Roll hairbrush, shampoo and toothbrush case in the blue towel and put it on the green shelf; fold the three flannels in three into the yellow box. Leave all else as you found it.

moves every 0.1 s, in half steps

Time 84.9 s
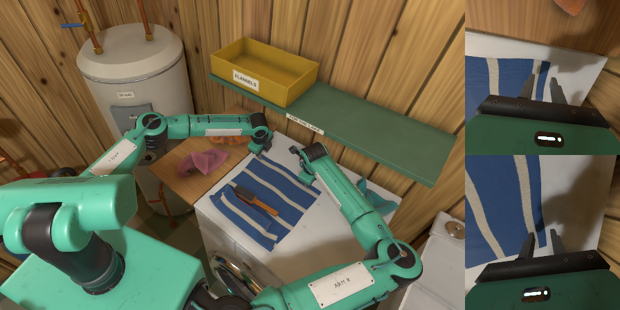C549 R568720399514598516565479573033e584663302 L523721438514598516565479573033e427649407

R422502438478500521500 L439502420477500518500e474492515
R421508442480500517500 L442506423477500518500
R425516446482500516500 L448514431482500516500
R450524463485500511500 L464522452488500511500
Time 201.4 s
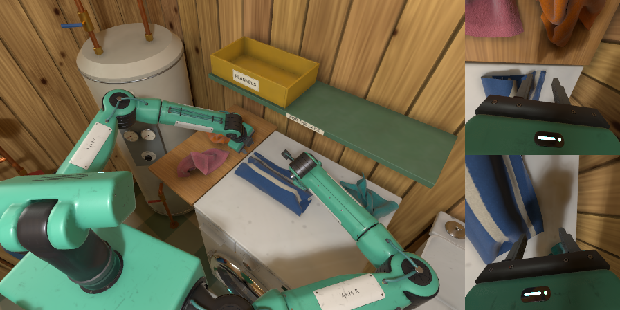C549 R566708398534585540556448564068e587660293 L507711443529590533560457568042e405632415

R436468496492500506513 L414468481488500511500e437470510
R427476507484500513500 L414470481486500514500e441478508
R418480515480500517514 L416472479483500514507e445482506
R414486519477500518500 L417474478482500516500e448484503
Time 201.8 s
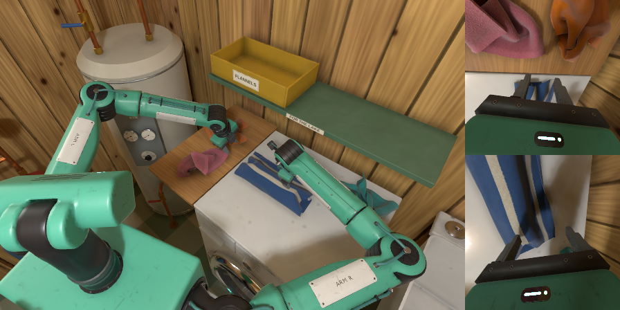C549 R550704400525592529561462569095e584658303 L489705439520595522563470572049e391625416

R415488521476500519508e468490580 L415474477480500517504e449486502
R427494520478500521500e468492570 L412472474480500517500e448486501
R439502517478500521505 L412470471482500516505
R447512513478500521500 L415470471482500516500
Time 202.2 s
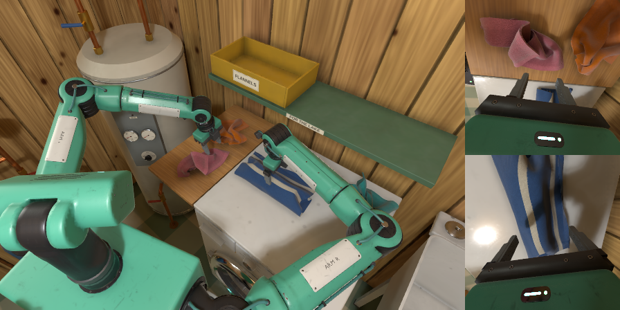C549 R535704404510599512565485574108e577656317 L471699433509599509565487575058e378621416

R455518510479500519500 L419474472483500517500
R470518508483500514500 L437480476487500513500
R483514504490500509500 L457486483491502508500
R492506501495500506500 L479492491
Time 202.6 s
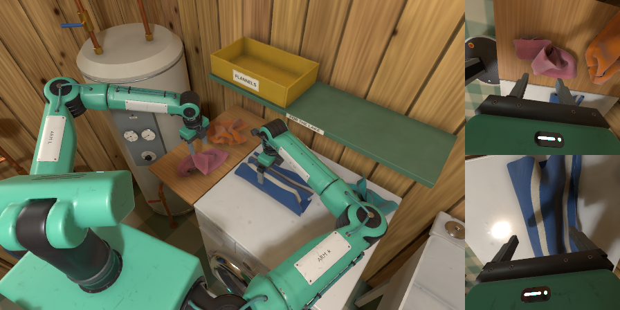C549 R529707406500600500566500575108e573659324 L459696429501600501566499575058e368620415

R498500499499500502500 L494496495497500503503
Le508496499
L500498497500500500500
hold
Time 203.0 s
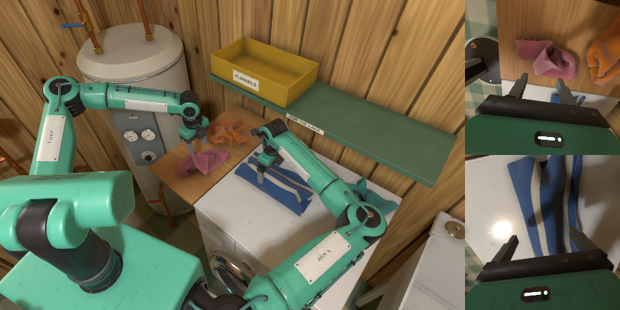C549 R529707406500600500566500575108e572659325 L459695429500600500566500575061e368619415

hold
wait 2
R500500497
R501500496 L500500497
hold
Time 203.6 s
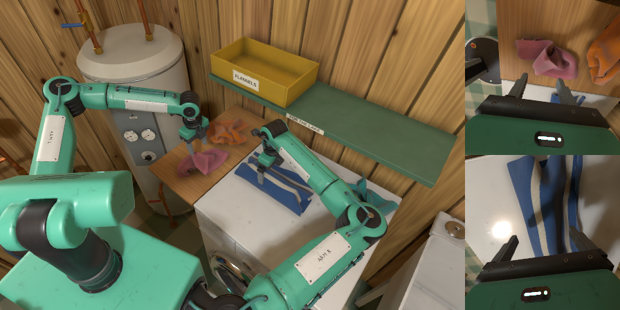C549 R529708406500600500566500575108e572659325 L459696429500600500566500575061e368619415

hold
hold
R498510499
R499522502
R499532502
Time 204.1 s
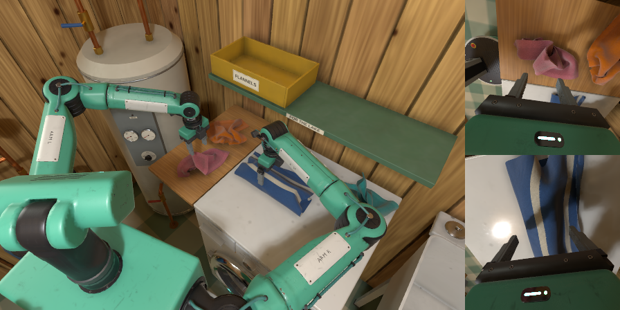C549 R529710406500600500566500575108e572660325 L459696429500600500566500575061e368619415

R499538502
R497540500
R497540500500502500500
R498530499
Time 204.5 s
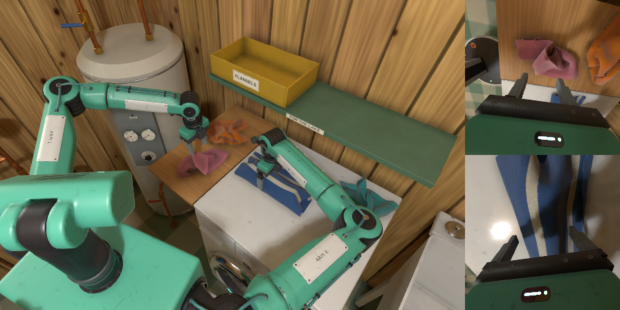C549 R529718407500600500566500575108e572665325 L459696429500600500566500575061e368619415

R498518499
R498508499
hold
hold
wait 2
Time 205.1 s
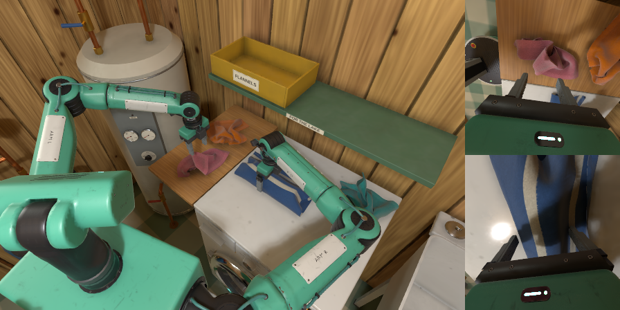C549 R529722407500600500567500575108e571666325 L459696429500600500566500575061e368619415

R501502498
R501506498
R498506499
R498506499500498500500
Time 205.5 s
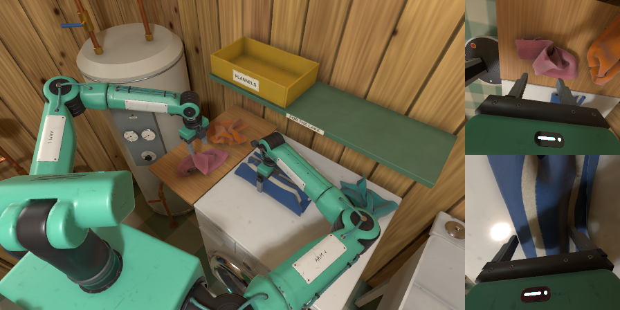C549 R529723407500600500566500575108e571667325 L459696429500600500566500575061e368619415

R498506499
R500504497
hold
hold
hold
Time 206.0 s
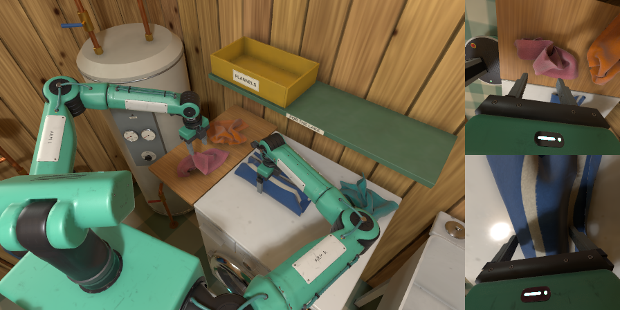C549 R529725407500600500566500575108e571667325 L459696429500600500566500575061e368619415

R498498499500500500496
hold
hold
hold
R498498499500500500496
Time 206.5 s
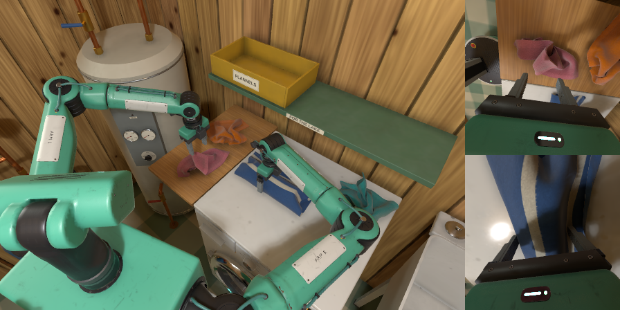C549 R529725407500600500566500575104e571667325 L459696429500600500566500575061e368619415

hold
hold
hold
R500498497501500498496
hold
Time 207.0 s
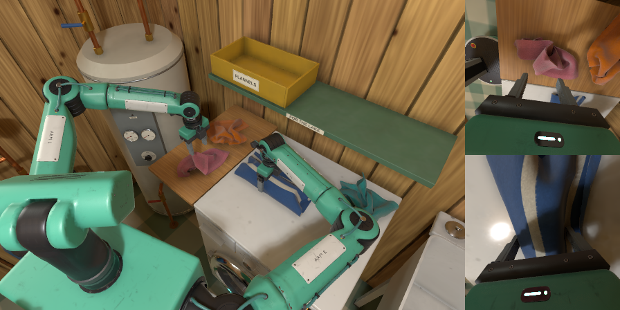C549 R529725407500600500566500575096e571667325 L459696429500600500566500575061e368619415

R500498497500500500496
hold
hold
R498498499
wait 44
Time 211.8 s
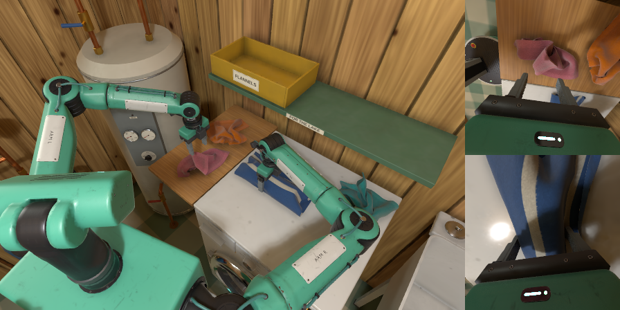C549 R529724407500600500566500575093e571667325 L459696429500600500566500575061e368619415

R498498499500500500496
hold
R501498498500500500497
hold
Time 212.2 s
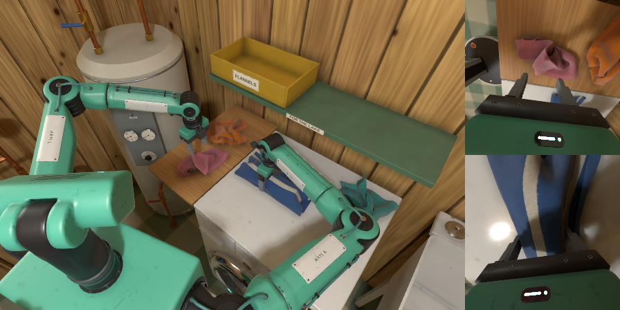C549 R529725407500600500566500575086e571667325 L459696429500600500566500575061e368619415

hold
R498498499
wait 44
R498498499500500500496
hold
R500498497500500500496
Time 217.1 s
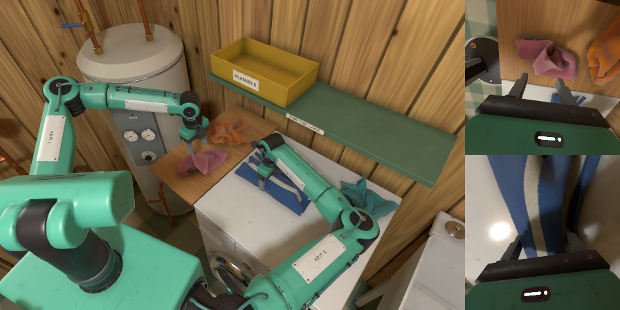C549 R529724407500600500566500575083e571667325 L459696429500600500566500575061e368619415

R500498497500500500496
hold
R498498499500500500496
hold
R498498499501500498505
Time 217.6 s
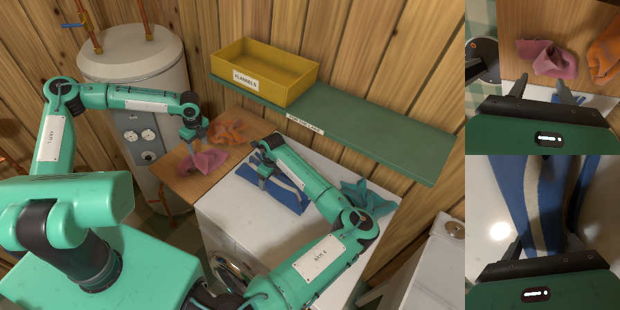C549 R529724407500600499566501575081e571667325 L459696429500600500566500575061e368619415

hold
hold
hold
R498488496
R498478493
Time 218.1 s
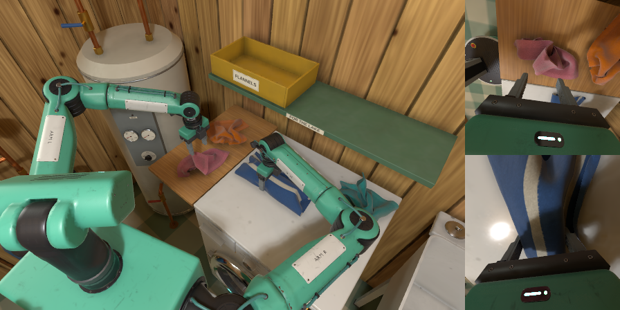C549 R529724407500600500566500575081e571667325 L459696429500600500566500575061e368619415

R498466490
R496458489
R495454488
R494454485
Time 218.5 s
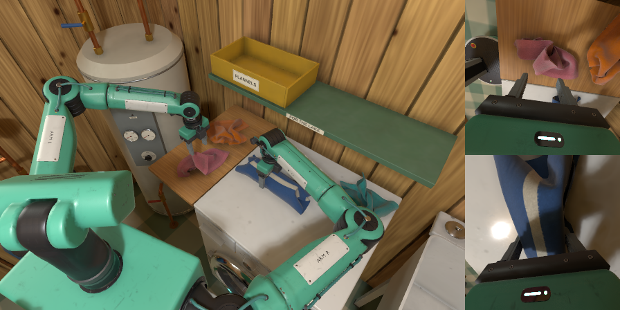C549 R528716405500600500566500575081e572663324 L459696429500600500566500575061e368619415

R496456483
R496458483
R497458482
R497458482
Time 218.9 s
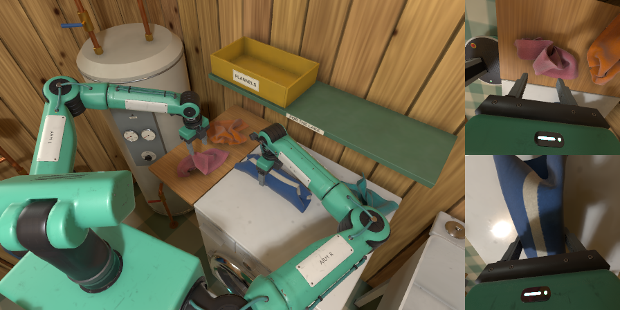C549 R528709402500600500566500575081e574660322 L459696429500600500566500575061e368619415

R498460480500502500500
R497462479
R497470485
R499480489
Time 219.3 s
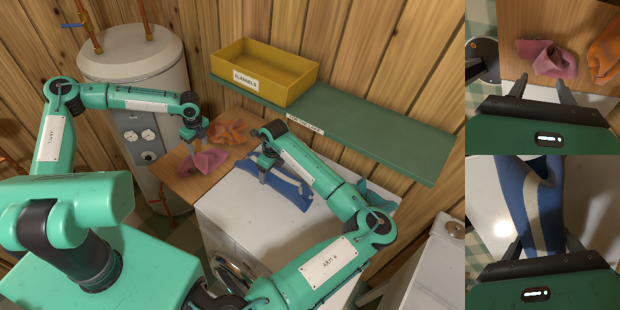C549 R527700398500600500566500575081e576657320 L459696429500600500566500575061e368619415

R498488493
hold
hold
hold
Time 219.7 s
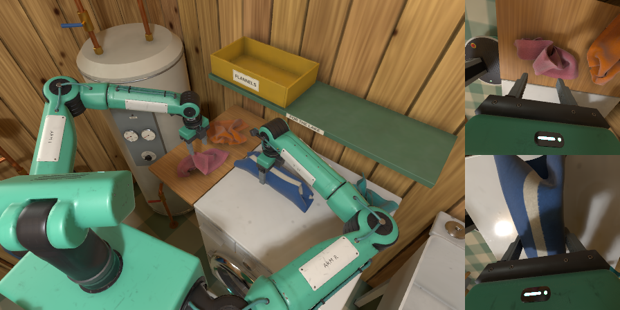C549 R527699397500600500567500575081e576656320 L459696429500600500566500575061e368619415

hold
hold
hold
hold
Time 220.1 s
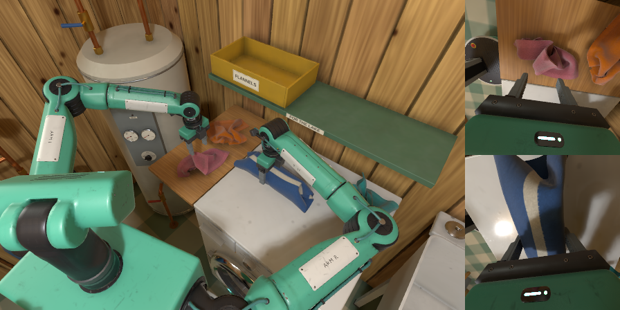C549 R527699397500600500566500575081e576656320 L459696429500600500566500575061e368619415

hold
hold
hold
hold
R502482491
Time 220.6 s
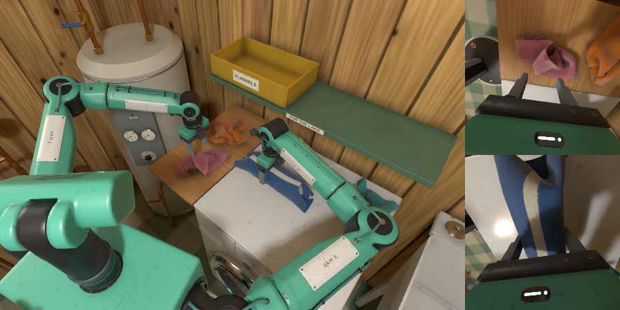C549 R527699397500600500566500575081e576656320 L459696429500600500566500575061e368619415

R506464484
R509450479
R511442478
R512438476
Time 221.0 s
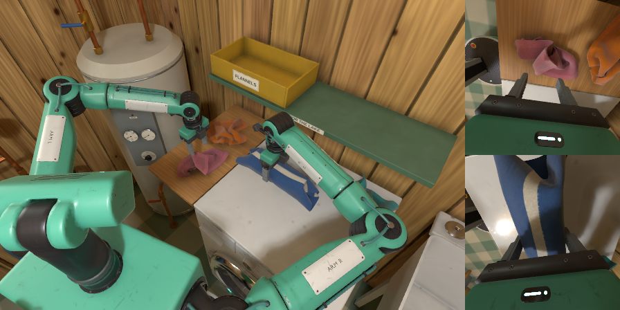C549 R530688393500600500566500575081e578652317 L459696429500600500566500575061e368619415

R515436476e508454481
R516438477e508442478
R517438480e505452481
R517438480e504452480
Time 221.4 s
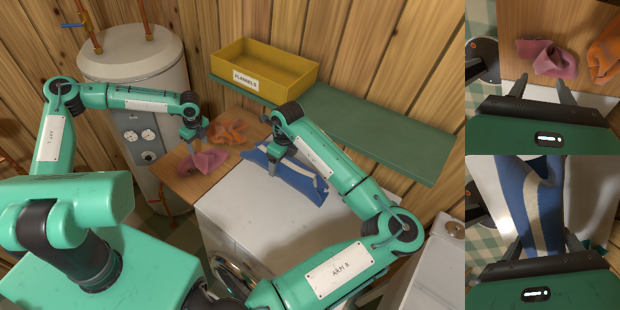C549 R533675388500600500566500575081e580642312 L459696429500600500566500575061e368619415

R518440481e501456483
R520436483e501456480
R521438484e498450480
R521438484498500499500e497448479
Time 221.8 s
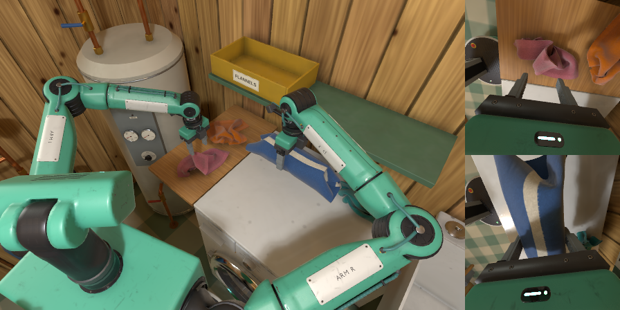C549 R538663385500600500566500575081e580631306 L459696429500600500566500575061e368619415

R523438482e495448478
R524438484e495460481 L498498499
R527440486e494462482
R530444492e492460485
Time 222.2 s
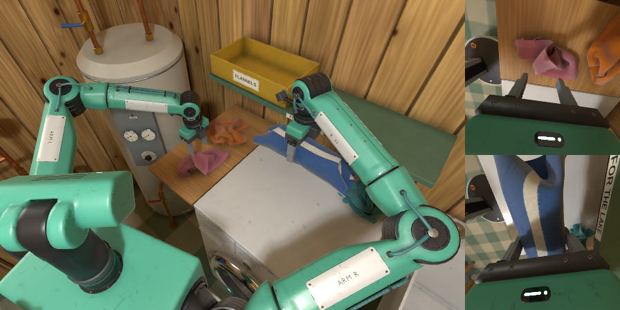C549 R544650382500600500566500575081e579621301 L459696429500600500566500575061e368619415

R534446497e489456485
R539452506e487462494
R543460515e486476507
R536474517e488484511
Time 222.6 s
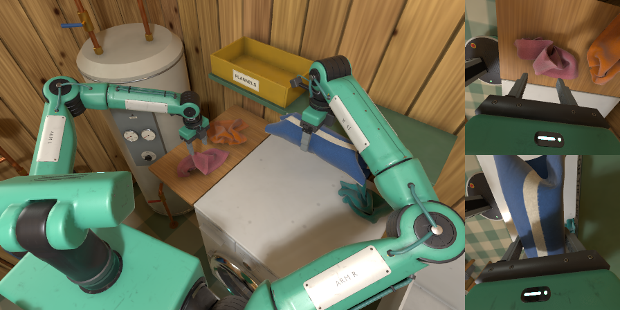C549 R553641384500600499566501575081e577614299 L459696429500600500566500575061e368619415

R524484512e491486508
R509488505e495492506
Re498498506
hold
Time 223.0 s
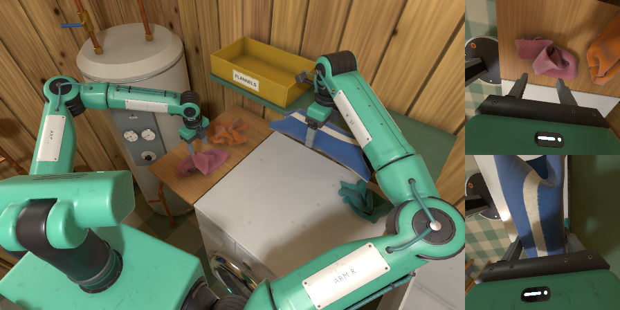C549 R556640386500600500566500575081e576612300 L459696429500600500566500575061e368619415

hold
R498498499
hold
hold
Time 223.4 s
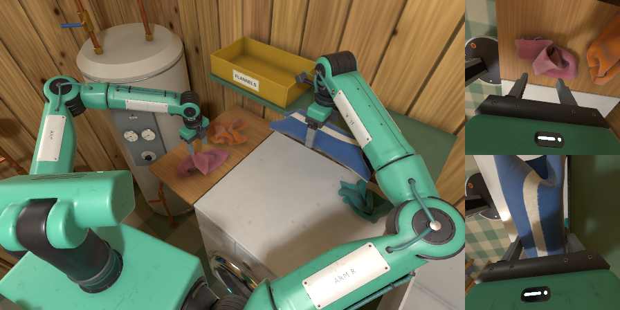C549 R556640386500600500566500575081e576612300 L459696429500600500566500575061e368619415

R496496499
hold
hold
hold
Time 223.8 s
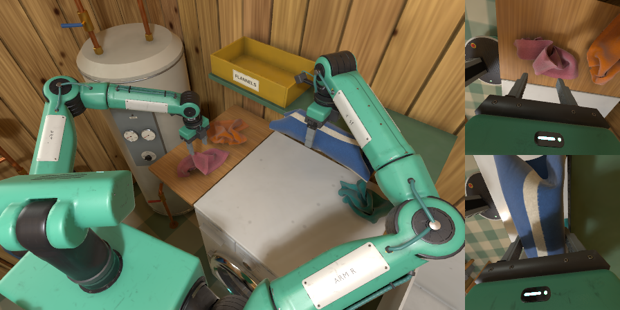C549 R555640386500600500566500575081e576612300 L459696429500600500566500575061e368619415

hold
hold
hold
R497496497
R500496500
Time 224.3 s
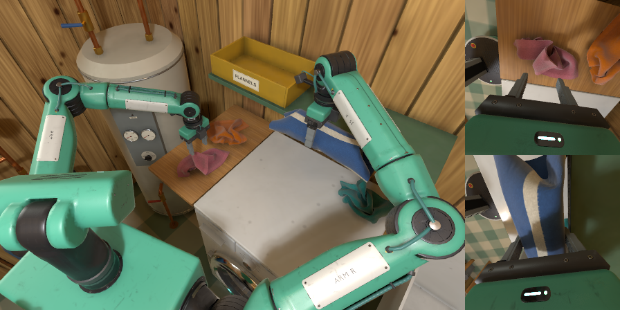C549 R555640386500600500566500575081e576612300 L459696429500600500566500575061e368619415

R506496508
R514496517
R524496525
R528496529
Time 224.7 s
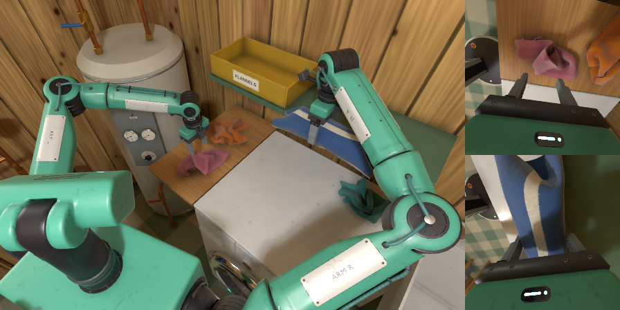C549 R559640390500600499566501575081e575612303 L459696429500600500566500575061e368619415

R527496530
R527496530
R527496530
R527496530
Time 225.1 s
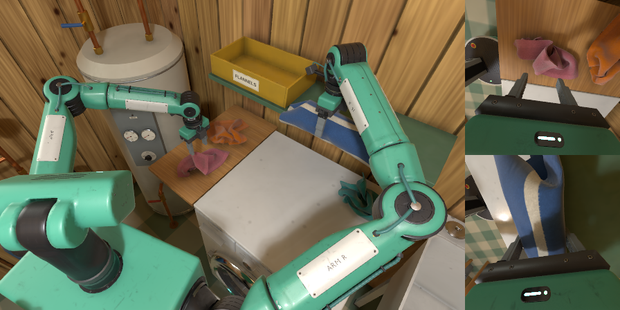C549 R565640396500600499566501575081e572612309 L459696429500600500566500575061e368619415

R527496530
R525496529501500498500
R525496529
R527496530
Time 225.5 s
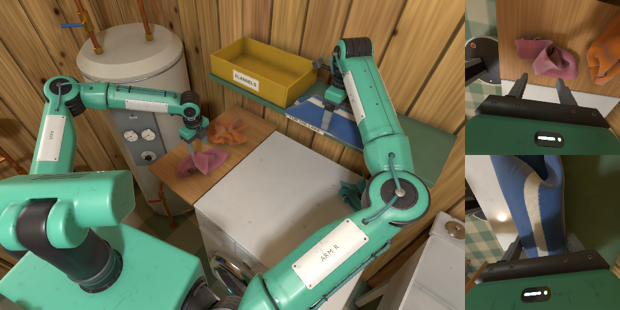C549 R572640404500600500566500575081e569613315 L459696429500600500566500575061e368619415

R527496530
R527496530
R525496529
R525496529
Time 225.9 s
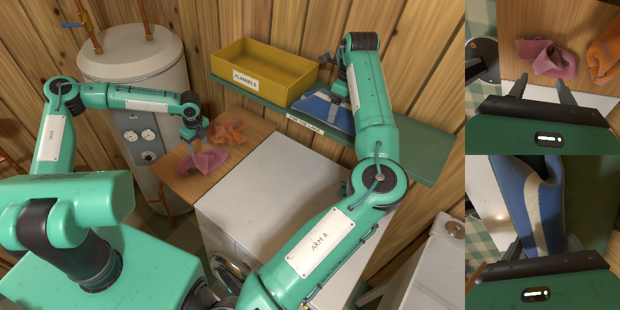C549 R578640411500600500566500575081e564613324 L459696429500600500566500575061e368619415

R527496530
R524496528
R516498518
R508496509
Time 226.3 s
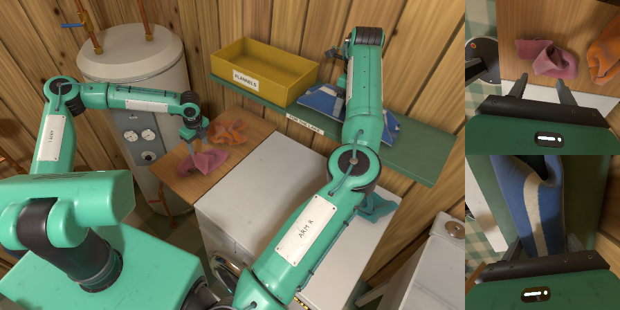C549 R584641418500600500566500575081e556614333 L459696429500600500566500575061e368619415

hold
hold
hold
hold
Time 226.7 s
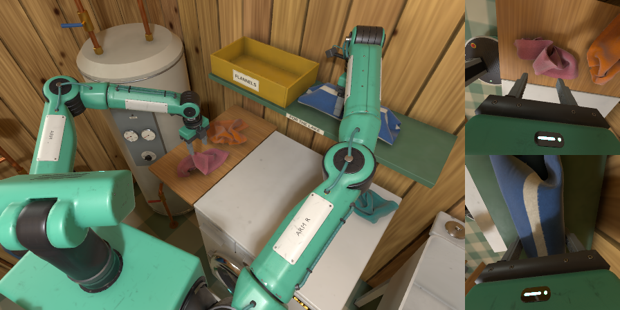C549 R585640418500600500566500575081e555614335 L459696429500600500566500575061e368619415

hold
hold
R495496493
hold
hold
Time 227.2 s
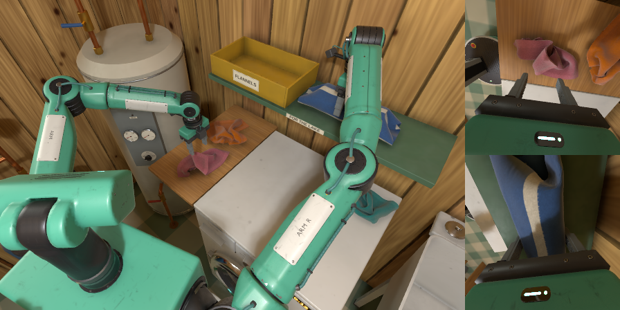C549 R584640418500600500566500575081e555614334 L459696429500600500566500575061e368619415

hold
hold
R495498496
R497502495
R498504496
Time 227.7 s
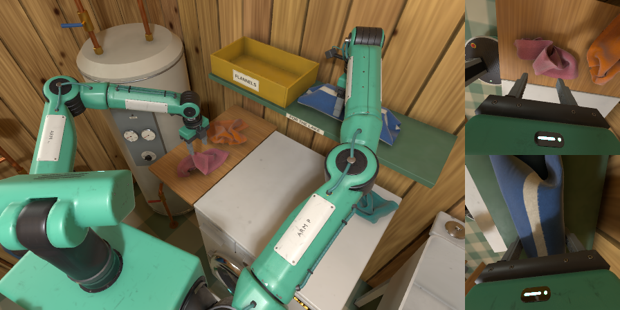C549 R584641418500600500566500575081e556614334 L459696429500600500566500575061e368619415

R498506496
R497506497
R497504497
R497504497
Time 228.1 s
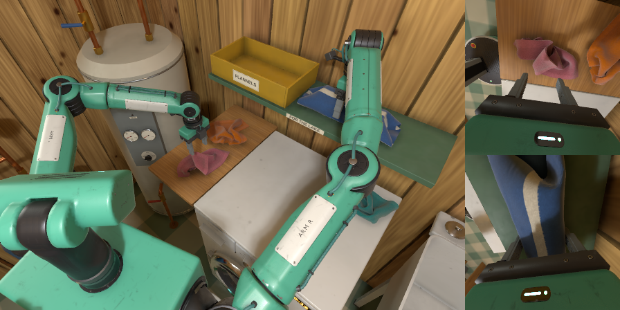C549 R584643418500600500566500575081e556615333 L459696429500600500566500575061e368619415

R498506496
R498506496
R498504496
R497504497
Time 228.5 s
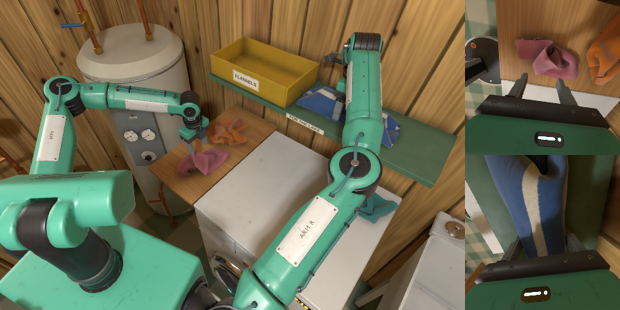C549 R584645418500600500566500575081e557616333 L459696429500600500566500575061e368619415

R497504497
R498496496
hold
R497498497
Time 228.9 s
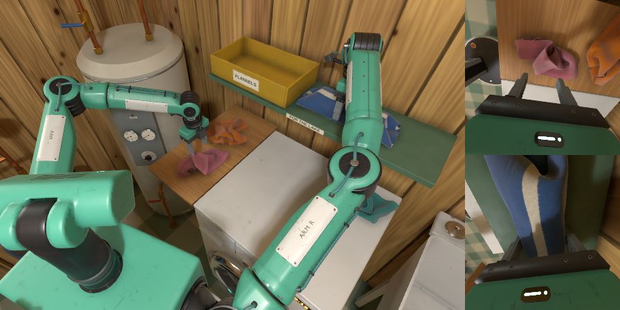C549 R585645418500600500566500575081e557616333 L459696429500600500566500575061e368619415

hold
hold
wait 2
R498502496502500501510
hold
